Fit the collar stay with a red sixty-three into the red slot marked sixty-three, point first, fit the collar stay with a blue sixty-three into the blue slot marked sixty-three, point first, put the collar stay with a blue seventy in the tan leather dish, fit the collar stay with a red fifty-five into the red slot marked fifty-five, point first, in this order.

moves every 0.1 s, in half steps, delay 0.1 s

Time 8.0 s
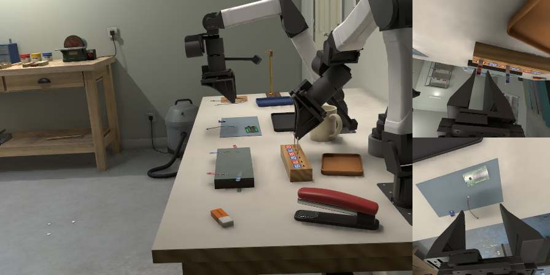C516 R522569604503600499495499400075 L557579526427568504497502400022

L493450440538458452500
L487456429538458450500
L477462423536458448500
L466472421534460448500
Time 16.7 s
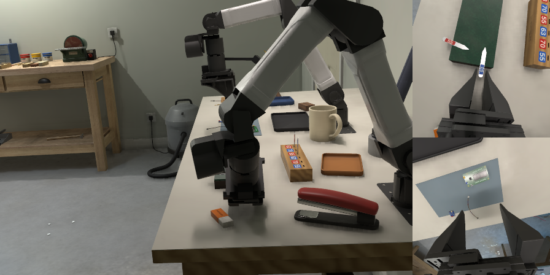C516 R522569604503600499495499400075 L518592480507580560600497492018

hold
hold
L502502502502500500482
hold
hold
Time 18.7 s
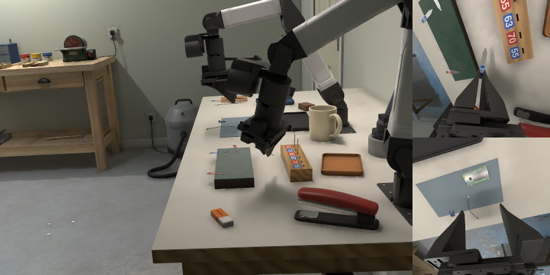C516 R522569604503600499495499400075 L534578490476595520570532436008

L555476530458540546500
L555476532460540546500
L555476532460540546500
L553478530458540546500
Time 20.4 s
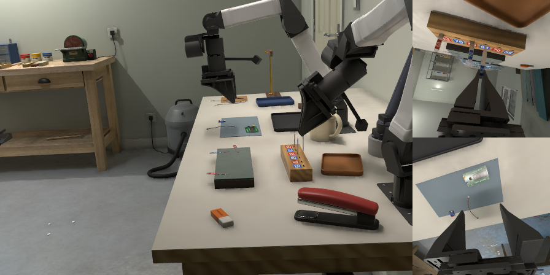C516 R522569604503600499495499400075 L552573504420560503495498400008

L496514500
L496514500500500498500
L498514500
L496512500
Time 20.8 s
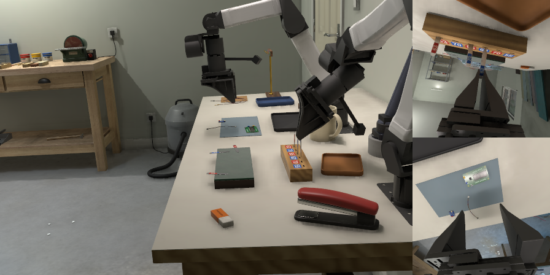C516 R522569604503600499495499400075 L551575504420560503495498400008

L496516498
L496518496
hold
L498504500
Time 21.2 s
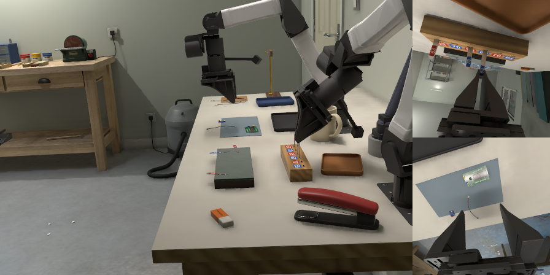C516 R522569604503600499495499400075 L550577504420560503495498400008

hold
hold
L502510500500500502500
L504516502
L502520500500500502500
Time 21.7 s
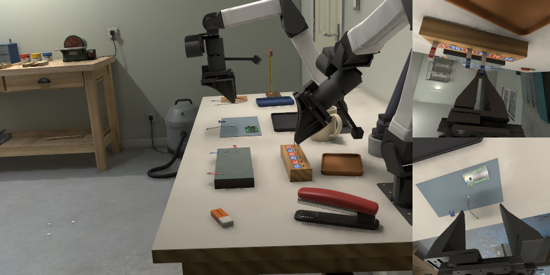C516 R522569604503600499495499400075 L551578505420560503495498400008

L502520500
L502516498
L500510500500500500514
hold
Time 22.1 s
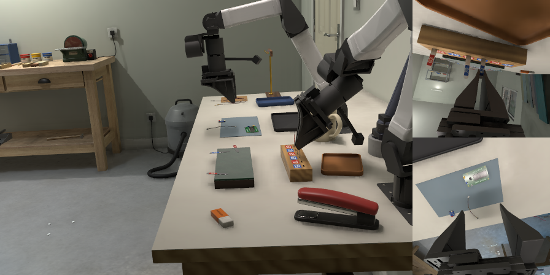C516 R522569604503600499495499400075 L551581504420559503495498400008

hold
hold
hold
hold
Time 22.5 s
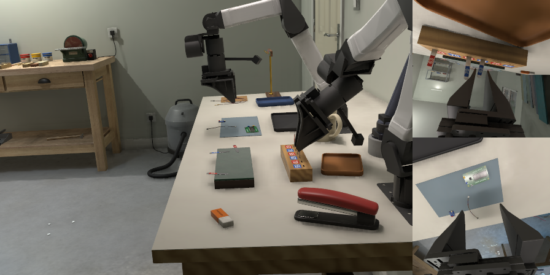C516 R522569604503600499495499400075 L551581505420559503495499400022

L522488501502500500500
L542476506504502498500
L547476524506502492500
L536484538505502486500
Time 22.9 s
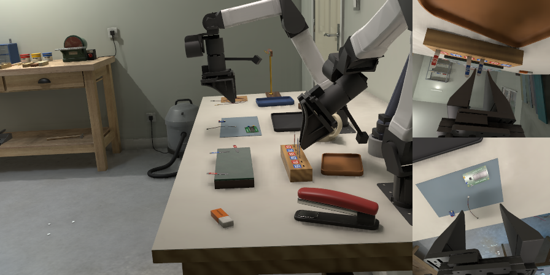C516 R522569604503600499495499400075 L556578505421560505494500400022

L508492538503500486500
L483496525502500490500
L483500513
hold
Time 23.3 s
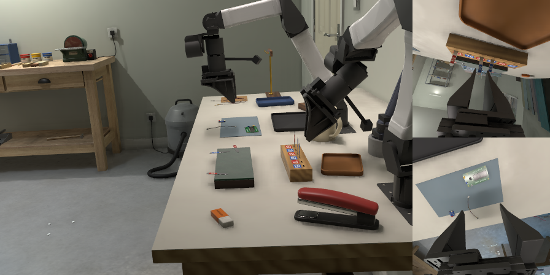C516 R522569604503600499495499400075 L557577511426566506494502400022

hold
hold
L490510500
L480520497500500498500
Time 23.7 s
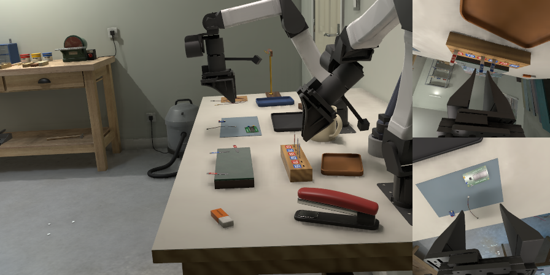C516 R522569604503600499495499400075 L556577511426566506494503400022

L476522497
L480512499
L488506501
hold
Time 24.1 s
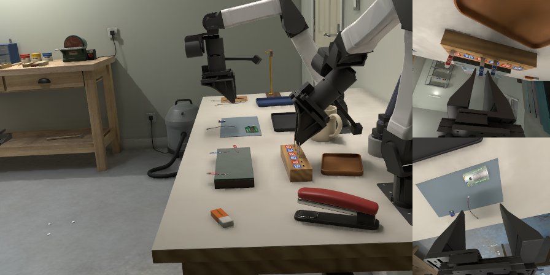C516 R522569604503600499495499400075 L552579511426567506494503400022

L500504500
L500504500498500498478
hold
hold
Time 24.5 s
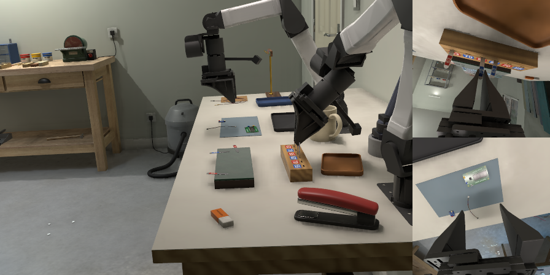C516 R522569604503600499495499400075 L551579512426567506494503400008

hold
hold
hold
L500476498500500500500
L500450496502500498500
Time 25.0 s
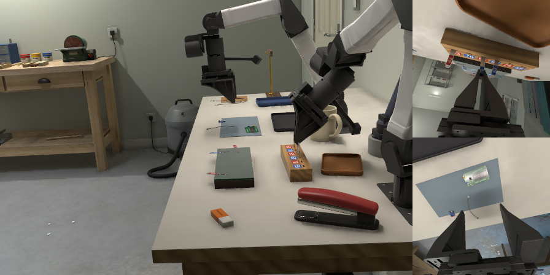C516 R522569604503600499495499400075 L552578511426567506494502400008

L500440496508492492500
L508450496515484481500
L520472489523474467500
L531490483528464453500
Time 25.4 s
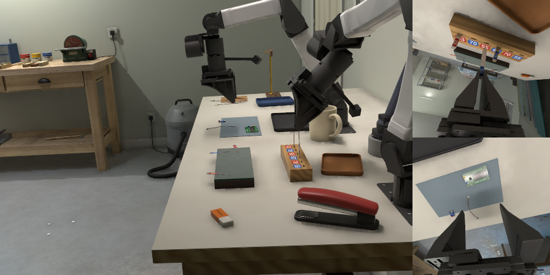C516 R522569604503600499495499400075 L553569510434575505505511401008

L543506478532458445500
L549516476533454442500
L551520476533454442500
L551524476533454440500
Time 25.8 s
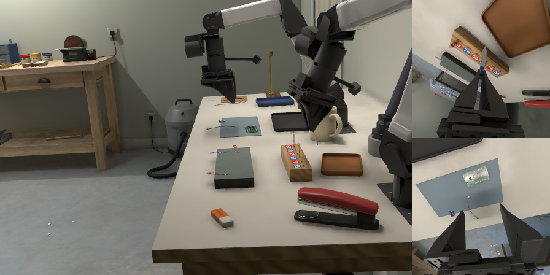C516 R522569604503600499495499400075 L562572505466594508542523412008

L549526480535454440500
L547526484535454442500
L545528486534456446500
L541528486532460449500
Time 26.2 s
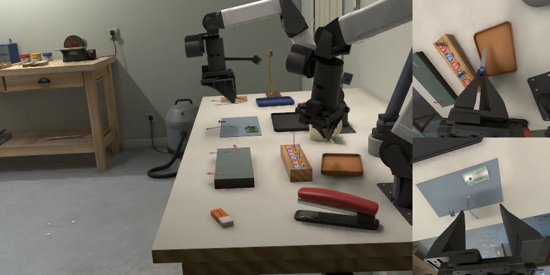C516 R522569604503600499495499400075 L571578502500597525575517436008

L534528488528464455500
L526528493522470461500
L518524497517478471500
L512522497511484477500
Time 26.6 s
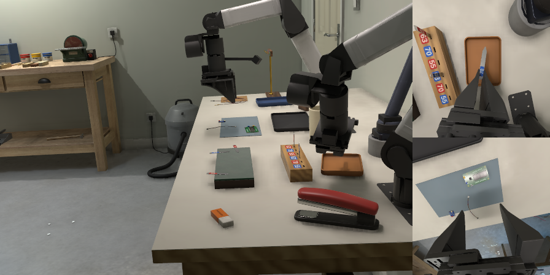C516 R522569604503600499495499400075 L577584500518589542589503455008

hold
hold
hold
L504516498502500498500
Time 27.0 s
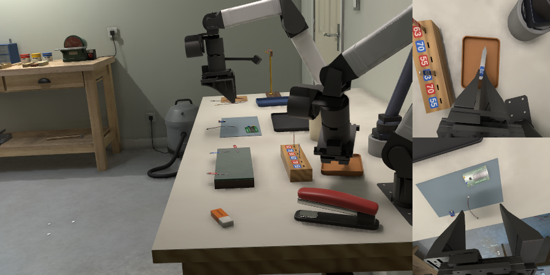C516 R522569604503600499495499400075 L578585499521587544591500458008

L504530496504500498500
L504538498
L502534500
L500528500
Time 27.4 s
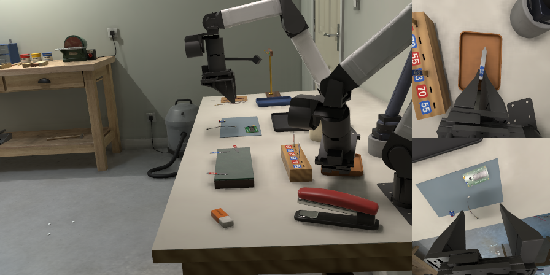C516 R522569604503600499495499400075 L578591499521587545591500458008

L502520500
L502510502
L502504500502500500510
hold
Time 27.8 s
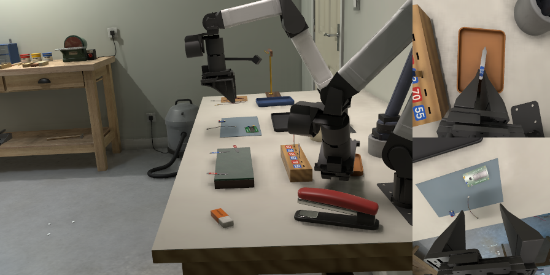C516 R522569604503600499495499400075 L578594499521586546591500458018

hold
hold
L498474502
L494450502502504502500
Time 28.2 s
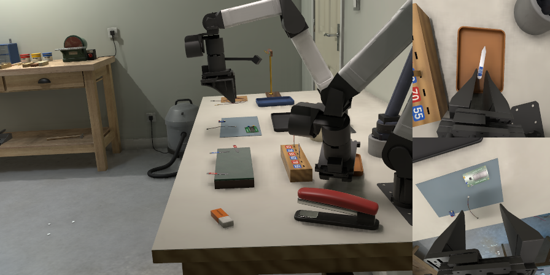C516 R522569604503600499495499400075 L578591499522586545591499458018

L476446499496518510503
L458460492491536514500
L429472487487548519500
L409482486487554521500
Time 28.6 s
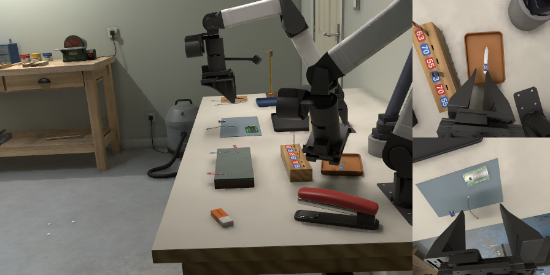C516 R522569604503600499495499400075 L570584498523590536579504439021

L395488487487554523500
L391490487487552521500
L387492487489550521500
L385494485489548521500
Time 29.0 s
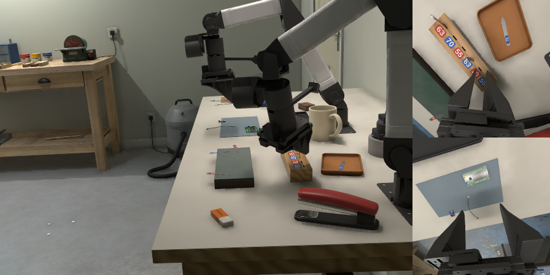C516 R522569604503600499495499400075 L549581496519596521551509415021

L383496485489546519500
L381498487489546519500
L383502489489546519500
L389504491487546519500
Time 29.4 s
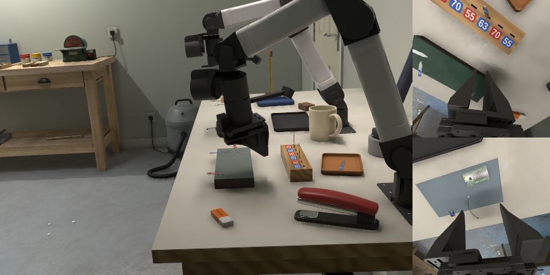C516 R522569604503600499495499400075 L523581493509599508516506402021

L395506491489544517500
L399508490489542517500
L418510496491540514500
L432512497491536512500
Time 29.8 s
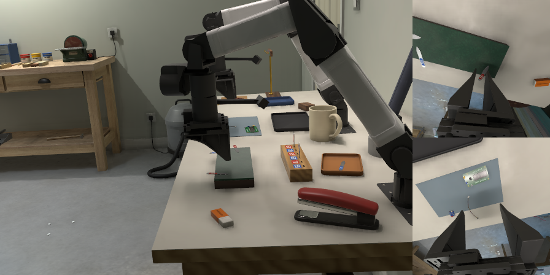C516 R522569604503600499495499400075 L506582493499600501490501401021

L456516498492528510500
L474518499494520508500
L490512500496512504500
hold
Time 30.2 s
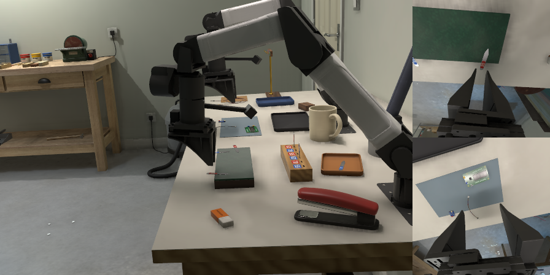C516 R522569604503600499495499400075 L499584492493600498476496403021

hold
hold
L498524496500506498500
L496540494502510498497
L498546496
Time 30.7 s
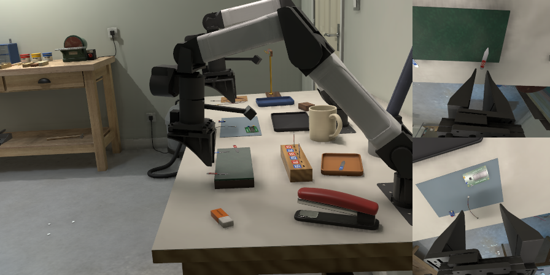C516 R522569604503600499495499400075 L499586492493600499473497404021

L498538498
L498526498
hold
hold
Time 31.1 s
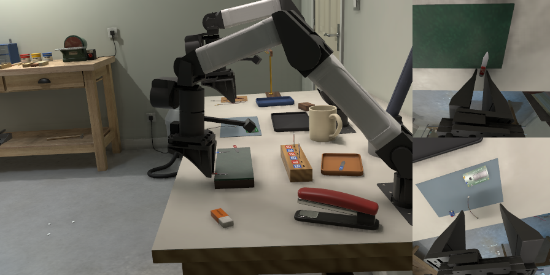C516 R522569604503600499495499400075 L498591492493600499471497404018

hold
hold
L500508496500500498482
hold
hold
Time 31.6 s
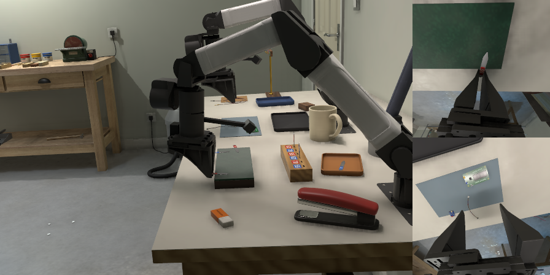C516 R522569604503600499495499400075 L498591492493600499471497404008

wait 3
L500486496500492500500
L500468494498480502500
L502468490498460504500
L505476486498442504500
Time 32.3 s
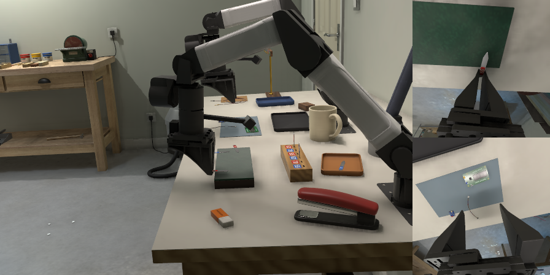C516 R522569604503600499495499400075 L499588491493600497485496401008

L505482482500430506500
L505486482500426506500
L507492480500424506500
L507496478498424506500
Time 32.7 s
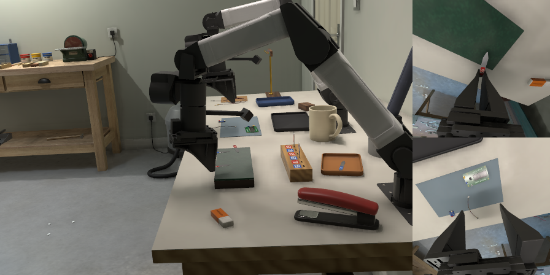C516 R522569604503600499495499400075 L500586487492599493534496406008

L509500476498424504500
L509500476498426504500
L509500474500426506500
L509500476500426506500
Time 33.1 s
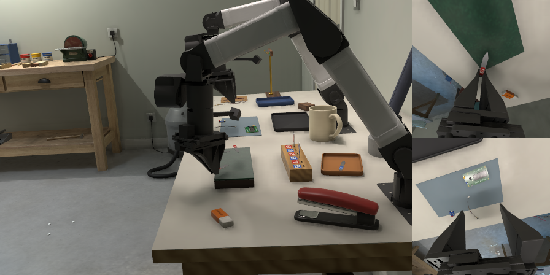C516 R522569604503600499495499400075 L502587483495599489576497435008

L507500478498430506500
L505502482498436504500
L505504486500444504500
L503504488500454504500
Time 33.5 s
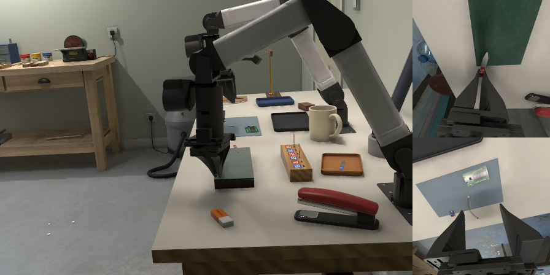C516 R522569604503600499495499400075 L503588480498599487597499475008

L502502492498466502500
L500500496500476502500
L500500496500486502500
hold
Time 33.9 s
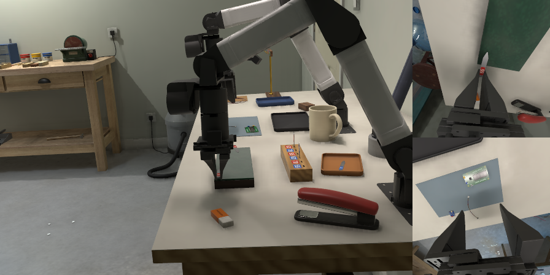C516 R522569604503600499495499400075 L504589479499599487600500492008

hold
hold
L502514502500502500500
L506528504500504498500
L504526502
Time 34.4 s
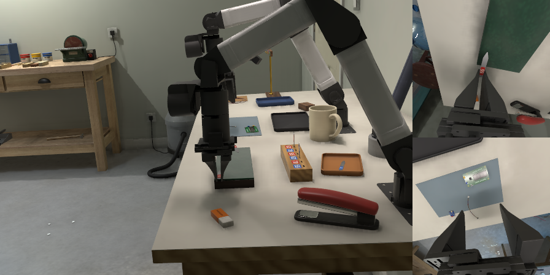C516 R522569604503600499495499400075 L504591479500599487600499492008

L500514502498502498514
L500510502
hold
hold
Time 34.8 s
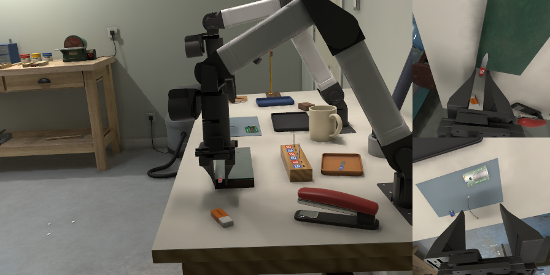C516 R522569604503600499495499400075 L504592479500599486600499491022

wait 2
L500498498514500499500
L500488496530500499500
L502490496548500496500
L500494498560498493500
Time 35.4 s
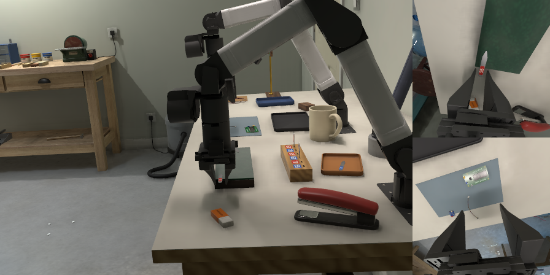C516 R522569605503600499495499400075 L505591479502600504600498491022

L500494500564498493500
L498494504562500495500
L500498504554500496500
L502502504546500494500
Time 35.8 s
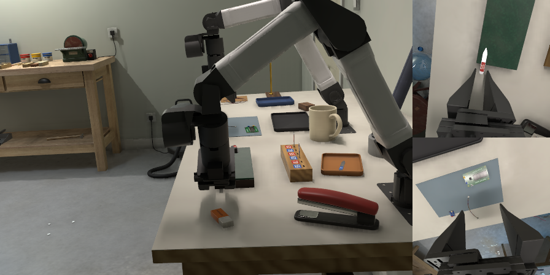C516 R522569604503600499495499400075 L504589479505589544600499491022

L506502502534500494500
L506502502524500495500
L502500502514500497500
hold
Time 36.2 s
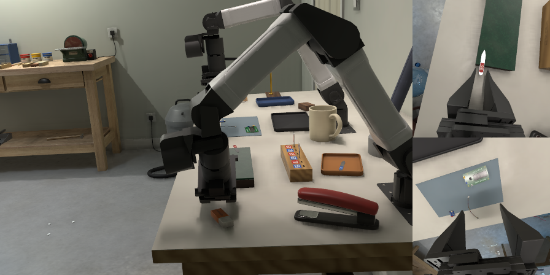C516 R522569604503600499495499400075 L505590480508580559600497491022

hold
hold
L500510508502500500497
L503520518500500500496
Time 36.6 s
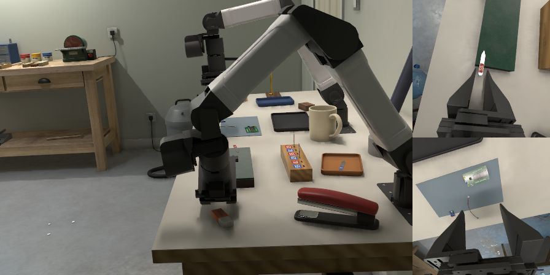C516 R522569604503600499495499400075 L505590481507580560600498491018

L503520514
hold
hold
L502504502500500498482
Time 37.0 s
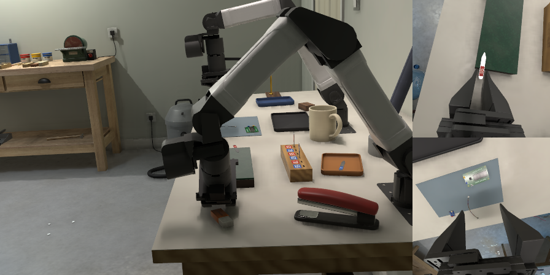C516 R522569604503600499495499400075 L505592482507580560600498491008

hold
hold
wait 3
L504488502496506508500
L508470502491512520500
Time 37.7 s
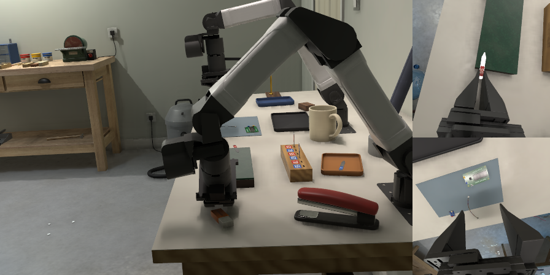C516 R522569604503600499495499400075 L505591482507580559599499490008

L520462509482522539500
L533464517474530555500
L547470524471534561500
L557472527467532564500
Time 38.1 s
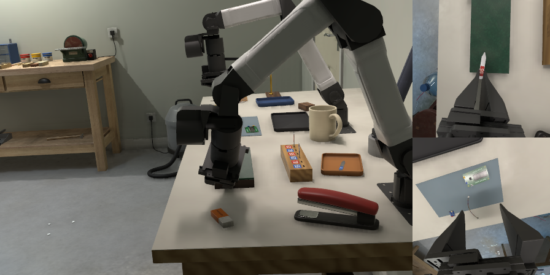C516 R522569604503600499495499400075 L511585485488588547591528469008

L564476533465530562500
L570478537463530560500
L574478537458528556500
L578478537456526554500
